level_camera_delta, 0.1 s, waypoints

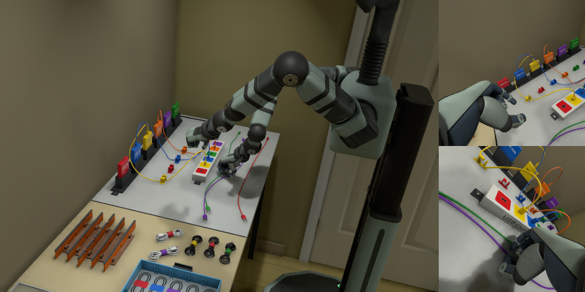R 118 948 1557, 1 100 0, -76 1 65, 5, tips 15 26 90, 15 52 91, 5 36 63, -9 34 56. L -2 721 1369, 12 89 44, 97 -1 -25, 13, tips 13 -21 104, 13 -58 105, 5 -37 63, -8 -34 56. Base. Camera 945, 4 46 89, 100 -10 0

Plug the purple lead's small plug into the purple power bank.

R500501499500499500495t500505500i500496501m500500500r500500500 L500501500500501500501t500501501i500500500m500501500r500500500 B500500500
